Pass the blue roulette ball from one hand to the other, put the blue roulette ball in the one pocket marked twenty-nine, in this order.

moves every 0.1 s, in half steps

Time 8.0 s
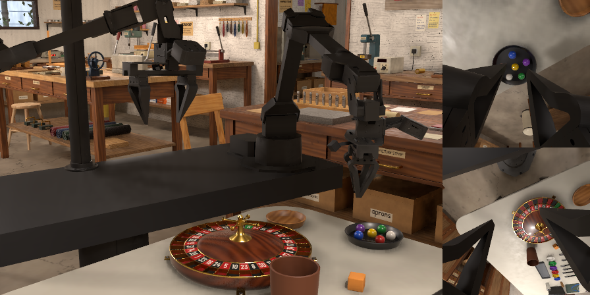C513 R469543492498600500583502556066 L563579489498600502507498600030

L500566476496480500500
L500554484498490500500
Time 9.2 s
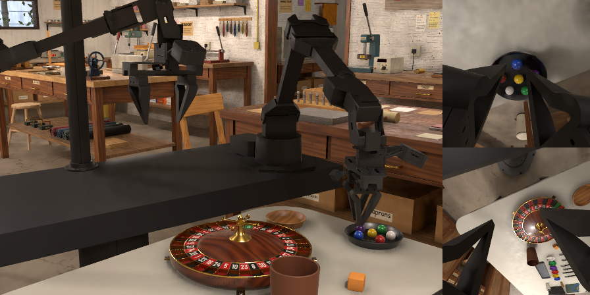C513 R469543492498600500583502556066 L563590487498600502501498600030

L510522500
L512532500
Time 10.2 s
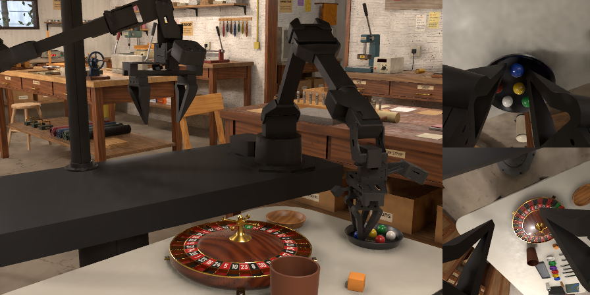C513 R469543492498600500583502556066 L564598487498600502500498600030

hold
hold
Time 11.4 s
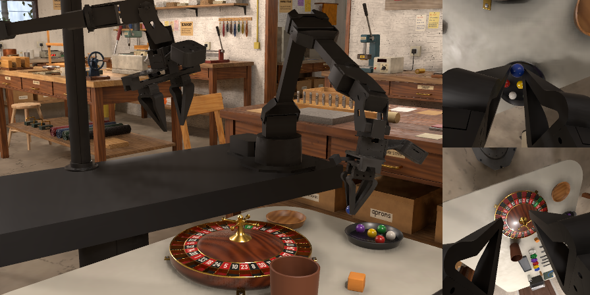C513 R476544487523597507573478565038 L558584486480597488502513599017

R538470464511484446500 L450404477460504538500
R538468466511484446500 L444404477460504538500
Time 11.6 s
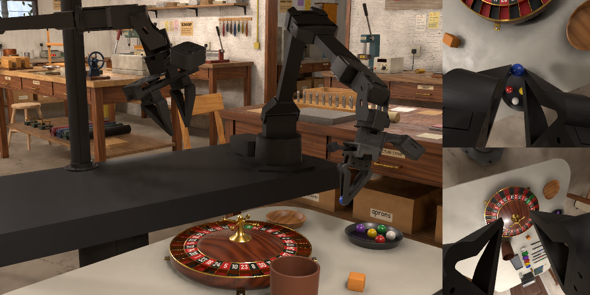C513 R479545485534593512566467568038 L554579484470593480502522598016

R538468466511486446500 L442404477460504538500
R538468466511486446500 L442404479460502538500
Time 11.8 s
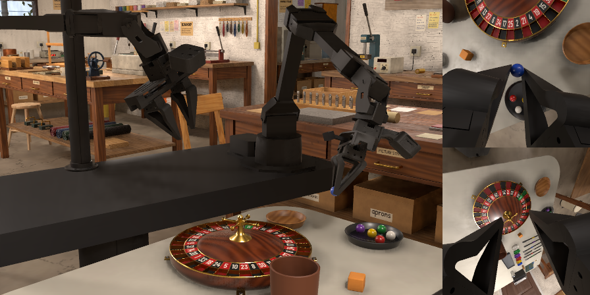C513 R482546483545588517558458570038 L549574483460587473501530595016

R538466466511486446500 L438406479460502538500
R540468466511486446500 L432410481460504538500
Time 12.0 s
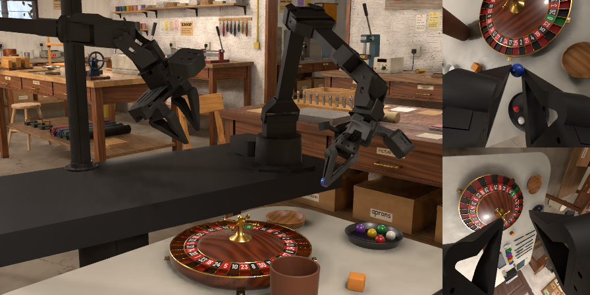C513 R485547481554581522548449571038 L544569482450580466498538592016

R540472464511486448500 L426412481460504538500
R542482466511488450500 L422416481460504538500
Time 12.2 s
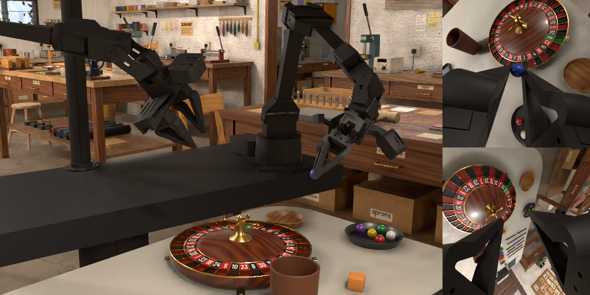C513 R488547479562573527537442573038 L539565480442571460495546589016

R542490468511488452500 L418420481462504540500
R542494468513490454500 L414432483464506540500
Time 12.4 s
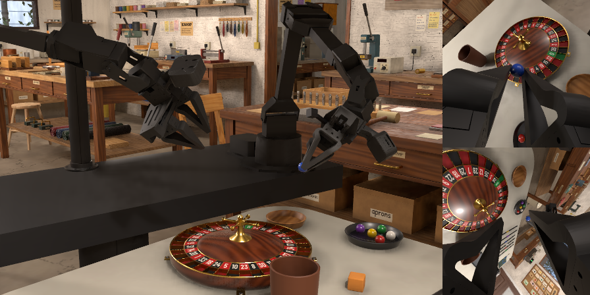C513 R491547477570564532525436573038 L533561479434560455491553584016

R544496468514488456500 L414444485466504542500
R546484465515488454500 L416448485464504542500
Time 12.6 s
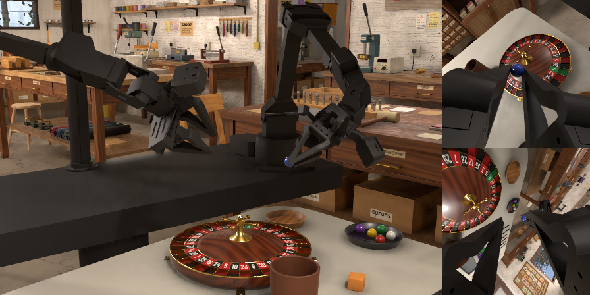C513 R494548475575555537514432572038 L526558478428549451486559580016

R550474465515488450500 L418450485466504542500
R550474469515488450500 L422456485468504540500
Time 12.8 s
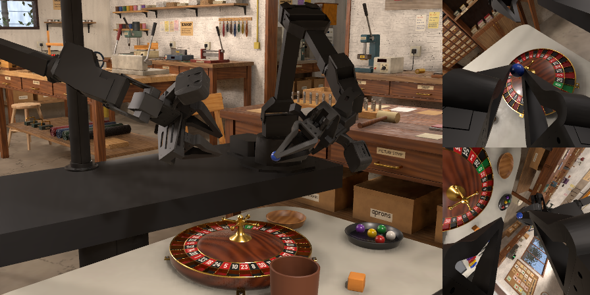C513 R498549473579544542502429571038 L520555477422536448480564574016

R548474475515486450500 L428464489470504538500
R548472483515486452500 L440470493474502532500
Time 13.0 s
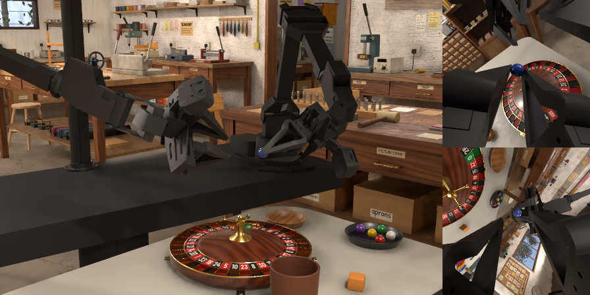C513 R501549471582533547490428568038 L515553476419524447475567570016

R544470490513488454500 L456476494480500524500
R536468492512490462500 L474480496486500516500
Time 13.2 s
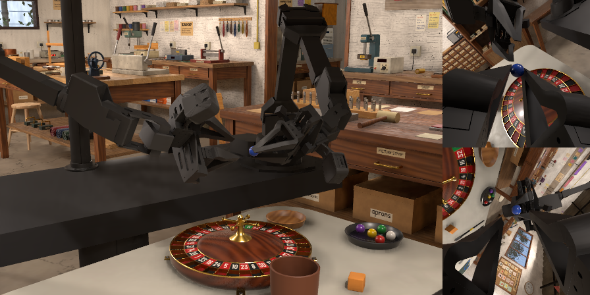C513 R504549471583525551482427566038 L512553476418518446472568567016

R528468496508492468500
hold
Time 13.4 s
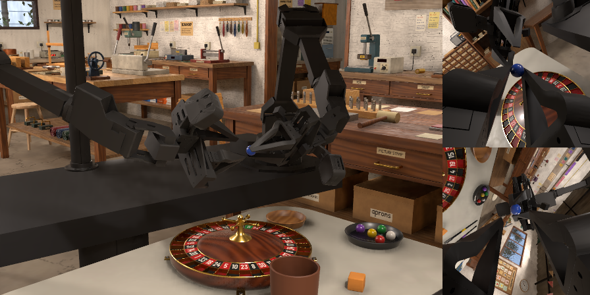C513 R506549471583516554473427563038 L511552475417514446469569566016

L496488500
hold
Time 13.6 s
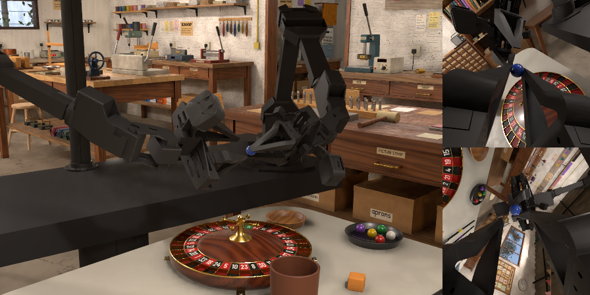C513 R506549472583515555472427562038 L511552475417514446469569566016

R506468490
hold
R506468490500502492500
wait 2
R514472504500500492500
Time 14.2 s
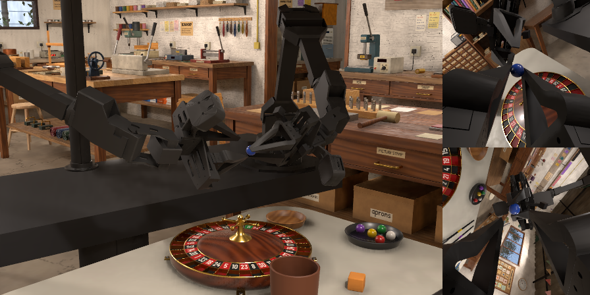C513 R507549472583514554472427562038 L511552475417514446469569566016

R522476518
R528478526500498494500
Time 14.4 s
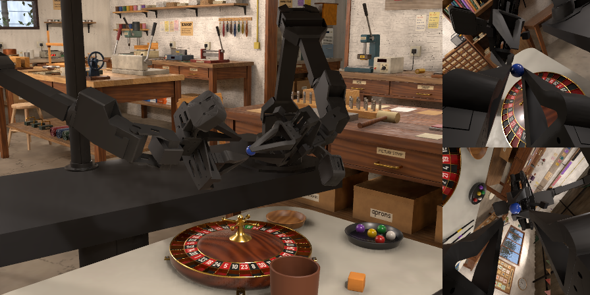C513 R508549471583514554471427562038 L511552475417514446469569566016

R526478532
R522476532
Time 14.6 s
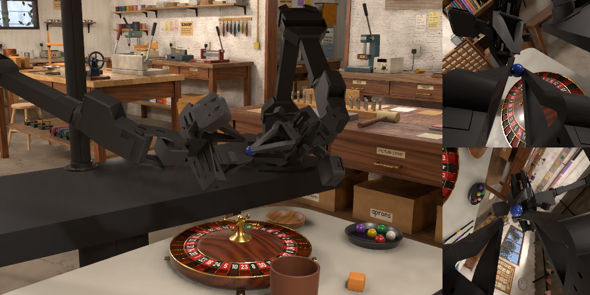C513 R510550473583514554471427562038 L511552475417514446469569566016

R518474522
R514472514
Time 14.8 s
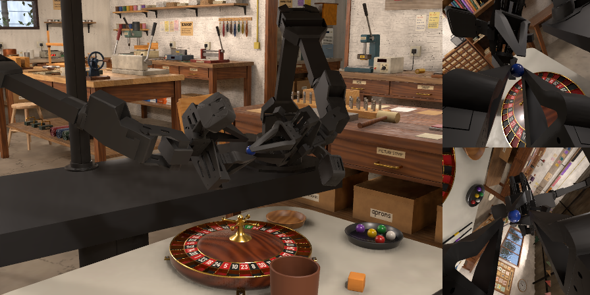C513 R511550475582514555471427562038 L511552475417514446469569566016

hold
hold
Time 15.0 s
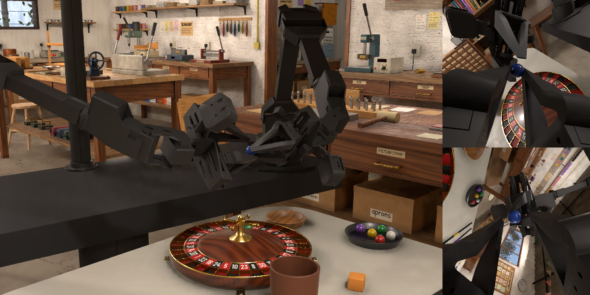C513 R511550475582514555471427562038 L511552475417514446469569566016

hold
R504470506500500494462
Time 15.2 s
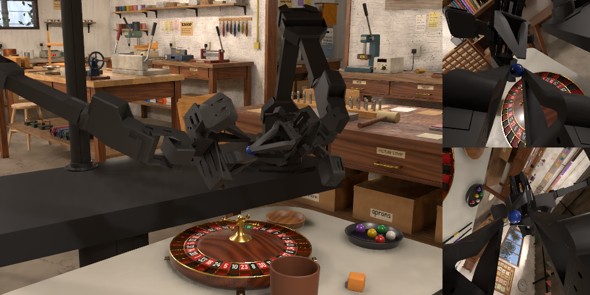C513 R511550475582514555471427562038 L511552475417514446469569566016

hold
hold
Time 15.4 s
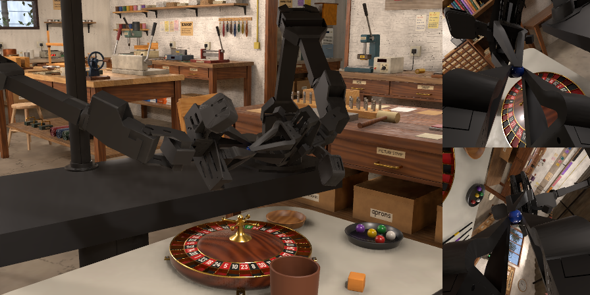C513 R512551475583514555471427562017 L510552476417514446469569565016

R504470508
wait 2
L498488500498500502522
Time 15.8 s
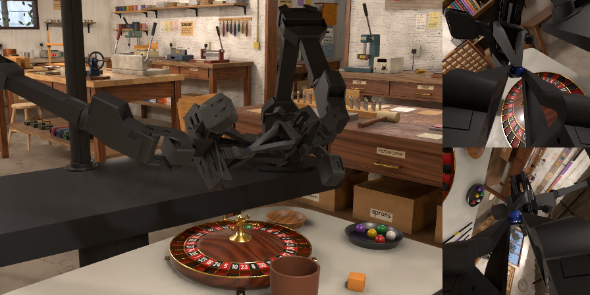C513 R512551475583514554472427562016 L510552476417514446469569565016

hold
hold
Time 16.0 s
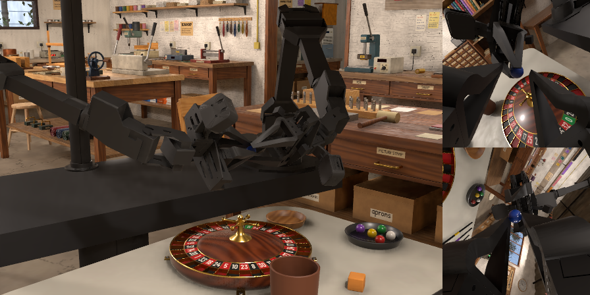C513 R512551475583514554472427562016 L510552476417514446469569565038

hold
R494464508498498498500 L510482508496500500528
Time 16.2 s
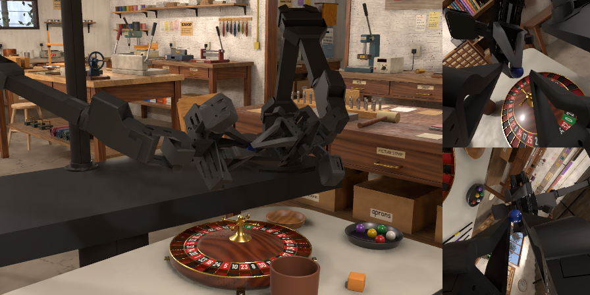C513 R512551475583514554472427562016 L510552476417514446469569565038

R478456508492500506500 L534468524494498500500
R464454510486500516500 L562458539
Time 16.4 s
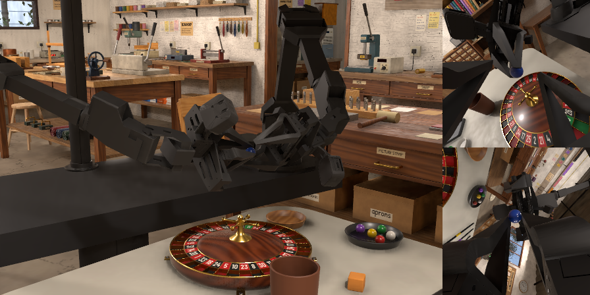C513 R511552475582517555474426562016 L511553477417514447469569566066

R454448515478500522500 L593446551
R452454519474500526500 L601448559
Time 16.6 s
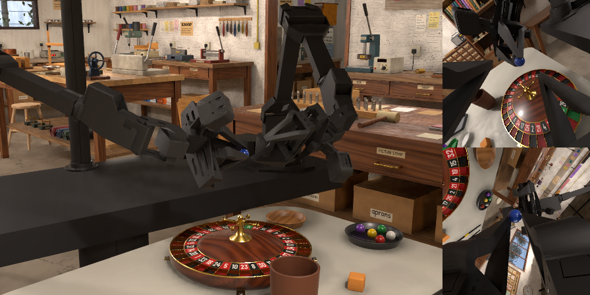C513 R508552475581526553480427565016 L517551480417514446469569565066

R452470523472500530500 L595456563
R454476525470500530500 L577462557496500498500
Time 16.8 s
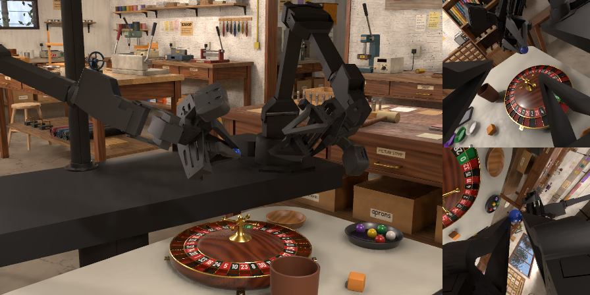C513 R504552476577538551488429570016 L525549485418514445468569565066

R458476524470500530500 L557464545
R462476524468498528500 L538468530
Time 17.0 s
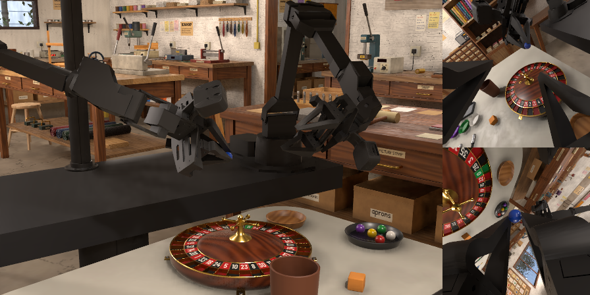C513 R500555478572550548497433574016 L531548488418514445469569565066

R464482524468498530500 L520472518
R466492520468498530500
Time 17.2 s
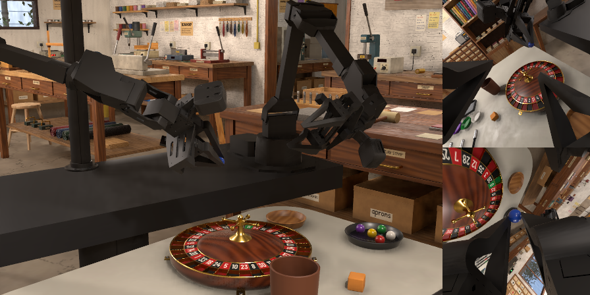C513 R497558479566561544504439579016 L533548490417514445469569565066

R466506514470498532500
R470516512472498532500
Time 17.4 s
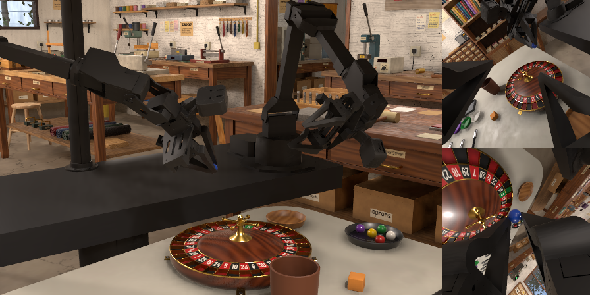C513 R494561481558572539511446583016 L533548490417514446469569565066

R474518512472498534500
R478524512470500536500
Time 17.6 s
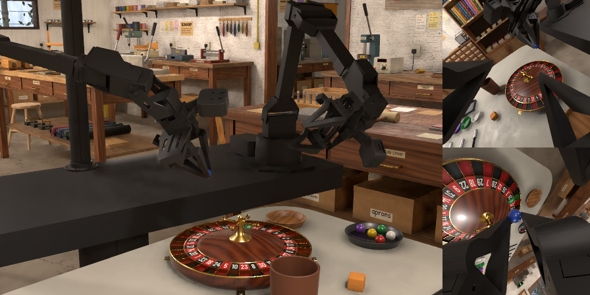C513 R491564481550580534517453587016 L533548490417514446469569565066

R480530516470498538500
R484528516470498538500
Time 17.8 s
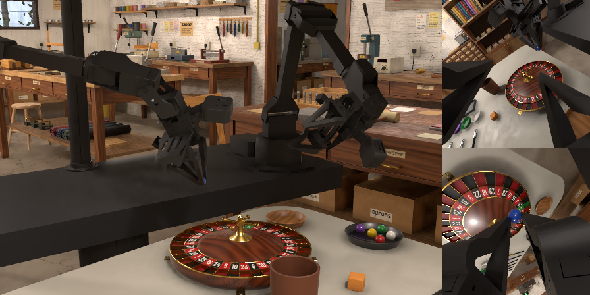C513 R489567481542586529521460589016 L533548490417514446469569565066

R486530514472498538500
R486530510472500536500
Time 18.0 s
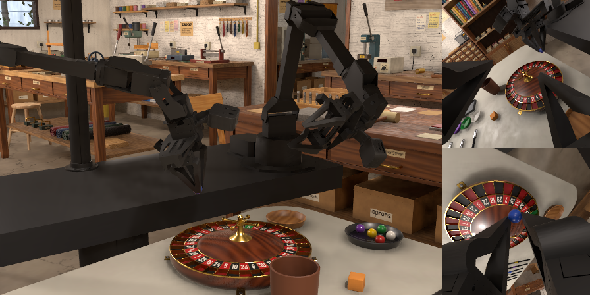C513 R487573483528594521526472592016 L533548490417514446469569565066

R488530506474500534500
R490526504476500530500
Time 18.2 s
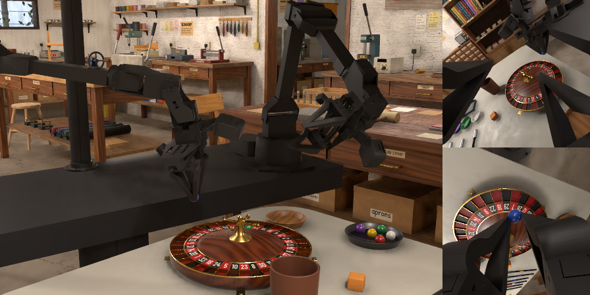C513 R485577483517598514529482594016 L533548490417514446469569565066

R496522504480500526500
R498518504484500520500
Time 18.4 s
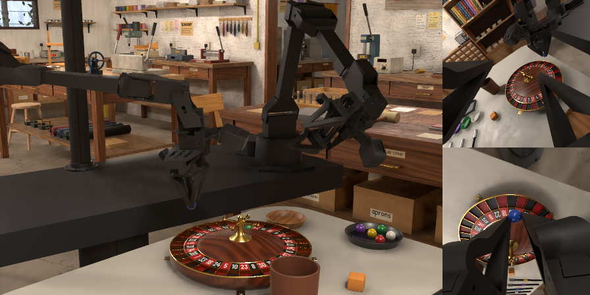C513 R484581483508599508530490595016 L533548490417514446469569565066

R498520504490500512500
R500514504
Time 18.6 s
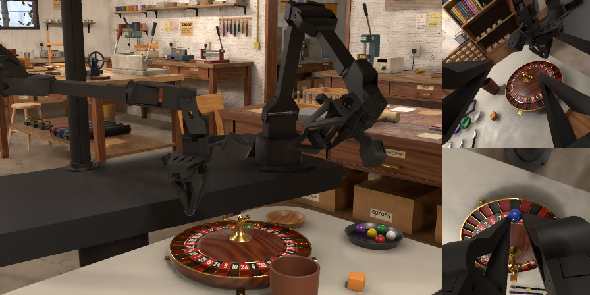C513 R483584483502600505531495595016 L533548490417514446469569565066

R504502504
hold
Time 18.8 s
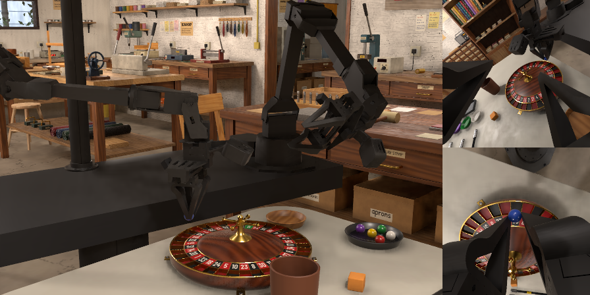C513 R483586483501600504530496595016 L533548490417514446469569565066

hold
R504488506
hold
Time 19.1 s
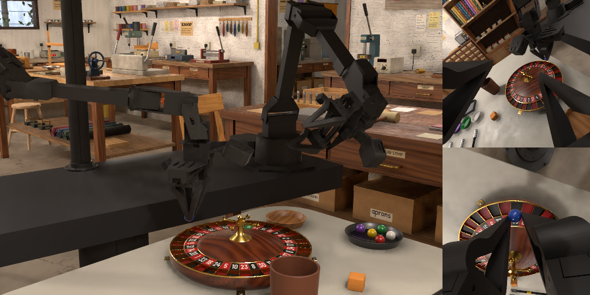C513 R483586483501600504530496595016 L533548490417514446469569565066

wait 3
R506498506
R508510506
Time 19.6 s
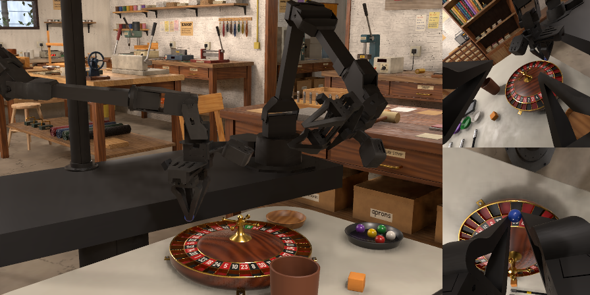C513 R483586483501600504530496595016 L533548490417514446469569565066

R510518508
R508518508
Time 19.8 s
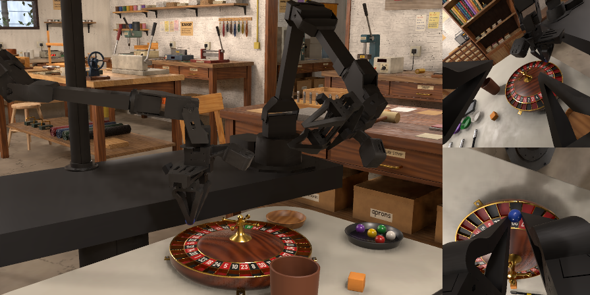C513 R483589483501600504531496595016 L533548490417514446469569565066

R506512508
R504506508
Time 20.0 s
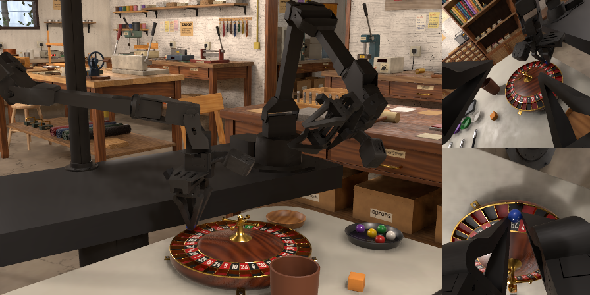C513 R484591483501600504531496595016 L533548490417514446469569565066

hold
hold
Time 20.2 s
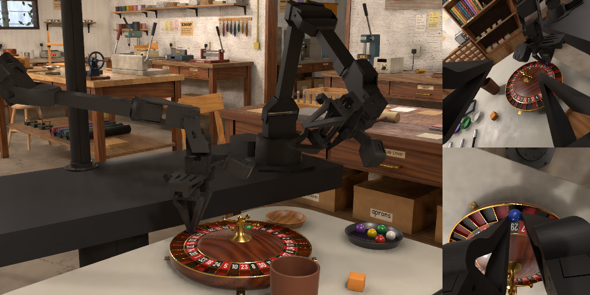C513 R484592483501600504531496595016 L533548490417514446469569565066

hold
hold
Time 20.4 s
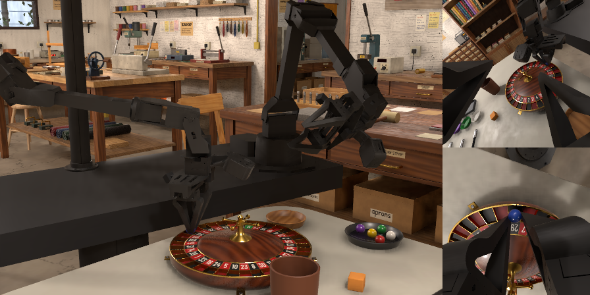C513 R484592483501600504531496595016 L533548490417514446469569565066

R504488506500500496511
hold
